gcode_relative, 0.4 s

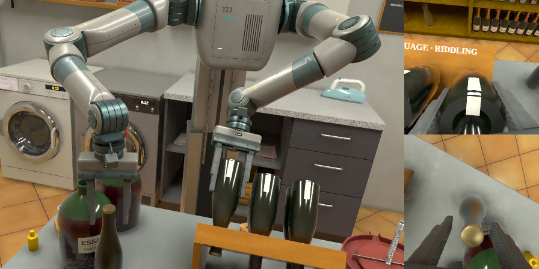R 654 -408 216, 0 0 -100, 0 -100 0, 65. L 600 -111 261, 62 -23 -76, -17 -97 15, 69. Base. Camera 1408 -347 744, -91 18 -37, 15 98 9

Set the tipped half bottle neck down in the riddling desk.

T1 G91 G1 X-0.1 Y0.0 Z-10.2
T2 G91 G1 X7.6 Y-2.6 Z-9.2 A0.0 B-0.3 C0.3 S58.8
